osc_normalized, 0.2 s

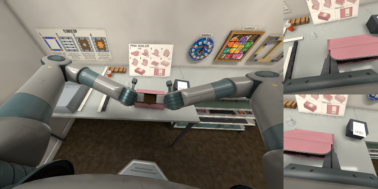R 564 -100 895, 63 0 -77, -1 -100 -1, 2. L 565 99 894, 64 0 -77, 0 -100 1, 2. Base. Camera 134 9 1415, 66 7 -75, 11 -99 0

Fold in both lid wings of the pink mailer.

[-0.003, -0.001, -0.007, 0.001, -0.018, 0.005, 1.00, -0.002, 0.000, -0.007, 0.004, -0.016, -0.002, 1.00, 0.000, 0.000, 0.000]
